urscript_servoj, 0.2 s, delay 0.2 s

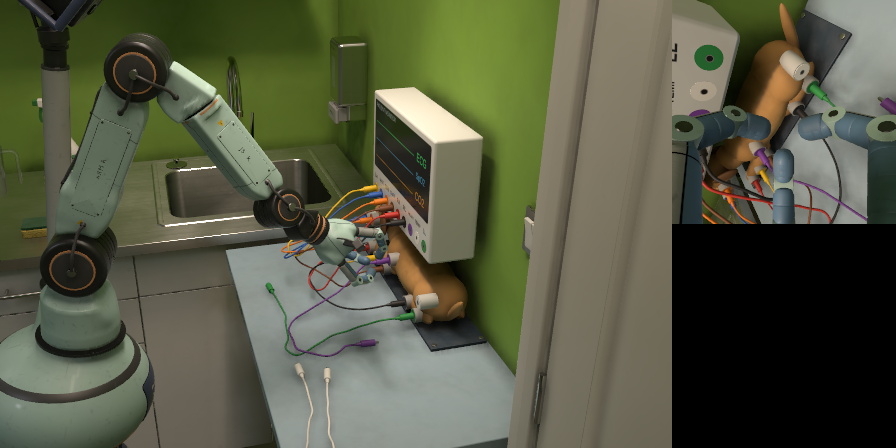R joints 10 10 129 -39 -21 -142, 536 -39 170, 78 9 -62, -63 10 -77, 25, tips 0 -20 133, 18 11 133, -18 10 132. Torso joints 282. Camera 130 -1302 887, 23 88 -43, 97 -25 -1
servoj([0.1714, 0.1727, 2.2536, -0.6868, -0.3745, -2.4776])
rq_move(209)
set_thumb([0.000, -0.020, 0.133])
set_index([0.018, 0.011, 0.133])
set_middle([-0.018, 0.010, 0.132])
set_torso([0.282])

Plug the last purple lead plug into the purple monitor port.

servoj([0.2865, 0.2193, 2.3462, -0.8682, -0.3891, -2.5799])
set_index([0.019, 0.011, 0.133])
set_middle([-0.019, 0.011, 0.132])
